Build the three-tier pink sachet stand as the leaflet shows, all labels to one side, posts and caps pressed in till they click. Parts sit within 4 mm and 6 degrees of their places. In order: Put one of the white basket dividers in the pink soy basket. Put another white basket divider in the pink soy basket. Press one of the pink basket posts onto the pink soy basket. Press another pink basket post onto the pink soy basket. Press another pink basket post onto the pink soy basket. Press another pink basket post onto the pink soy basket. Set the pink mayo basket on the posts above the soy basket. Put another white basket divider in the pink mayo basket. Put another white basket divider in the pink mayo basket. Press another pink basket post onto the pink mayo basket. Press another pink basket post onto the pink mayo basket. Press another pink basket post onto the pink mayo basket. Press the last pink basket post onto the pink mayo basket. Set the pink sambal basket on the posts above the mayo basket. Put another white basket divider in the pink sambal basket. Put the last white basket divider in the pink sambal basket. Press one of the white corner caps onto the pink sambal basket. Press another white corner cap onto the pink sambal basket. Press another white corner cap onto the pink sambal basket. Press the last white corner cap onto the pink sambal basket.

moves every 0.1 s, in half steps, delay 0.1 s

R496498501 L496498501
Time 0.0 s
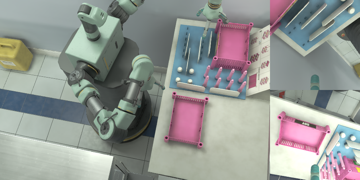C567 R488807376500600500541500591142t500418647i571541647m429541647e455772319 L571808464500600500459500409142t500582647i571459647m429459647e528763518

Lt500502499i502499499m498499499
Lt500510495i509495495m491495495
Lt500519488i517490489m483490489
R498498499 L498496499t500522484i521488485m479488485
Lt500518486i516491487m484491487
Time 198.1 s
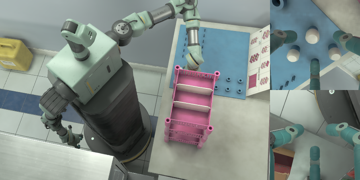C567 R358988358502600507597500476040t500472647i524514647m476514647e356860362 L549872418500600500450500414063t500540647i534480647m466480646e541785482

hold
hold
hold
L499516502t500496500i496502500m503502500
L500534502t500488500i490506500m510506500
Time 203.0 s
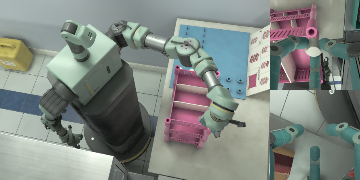C567 R358988358502600508597500476040t500472647i524514647m476514647e356860362 L555783323500600500518500402020t500516645i516490646m483490646e534744388

hold
hold
hold
L499498504
L498498507
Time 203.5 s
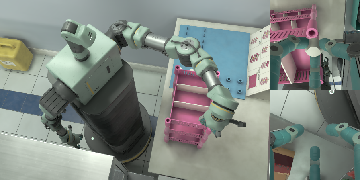C567 R358988358502600508597500476040t500472647i524514647m476514647e356860362 L555783323501600500517500402020t500516645i516490646m483490646e534744388

hold
hold
Lt500472482i463521469m538520468
hold
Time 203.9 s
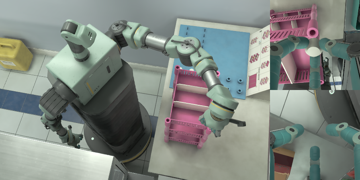C567 R358988358502600507597500476040t500472647i524514647m476514647e356860362 L555783324501600500517500402020t500516645i516490646m483490646e534744388

hold
L499500502
L501504504500500502500
L501508504
L501512506502500501500
L501512504
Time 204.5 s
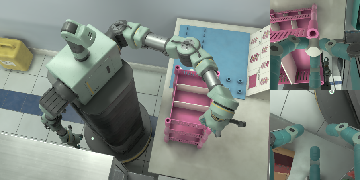C567 R358988358502600507597500476040t500472647i524514647m476514647e356860362 L556784324500600500517500402020t500516645i516490646m483490646e534744388

L503512505
L501510504
L501510504
L499510504500500500500
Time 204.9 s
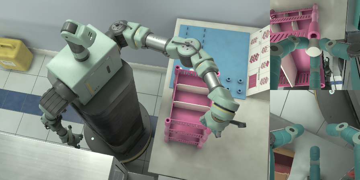C567 R358988358502600508597500476040t500472647i524514647m476514647e356860362 L556787324500600501517501402020t500516645i516490646m483490646e535746388

L499512504
L499512502
L499512502
L499512502m539519468
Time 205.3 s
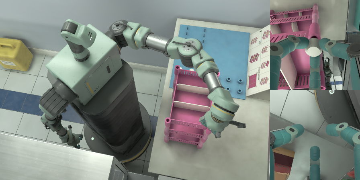C567 R358988358502600507597500476040t500472647i524514647m476514647e356860362 L556789324500600501517501402020t500516645i516490646m483490646e536748389

L499512502
L499512502
L499512502
L499512504e505516495
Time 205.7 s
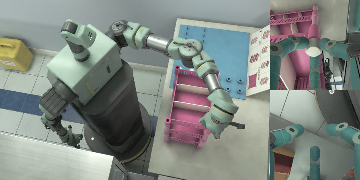C567 R358988358502600507597500476040t500472647i524514647m476514647e356860362 L556791324500600501517502402020t500516645i516490646m483490646e537749389

L499512504e505516495
L499512504e505516495
L499512502
L499516502
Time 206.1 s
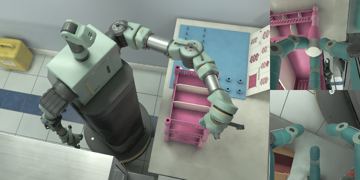C567 R358988358502600507597500476040t500472647i524514647m476514647e356860363 L556793324500600501517501402020t500516645i516490646m483490646e538751389

L499520502
L500524502502500501500
L500498502500500500500
Lt500471481i463521469m536521470
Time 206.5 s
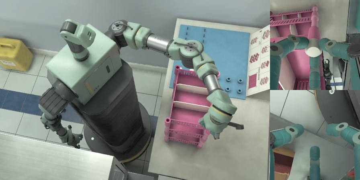C567 R358988358502600507597500476040t500472647i524514647m476514647e356860362 L556794324500600501517501402020t500515645i517490645m483490645e538752389

L500498502500500502500
hold
hold
hold
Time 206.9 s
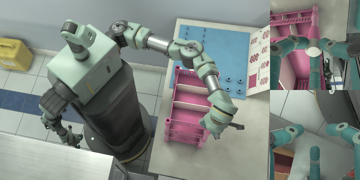C567 R358988358502600508597500476040t500472647i524514647m476514647e356860363 L557794324499600501517502402020t500515645i516490645m483490645e537751389

Lt500480489i474515483m526515483
L499498504t500495498i493504497m507504497
Lt500501500i501500500m499500500
L499494502t500502500i502499500m499499500
L499476502t500503500i502499500m498499500
L500454506t500506500i504498500m496498500
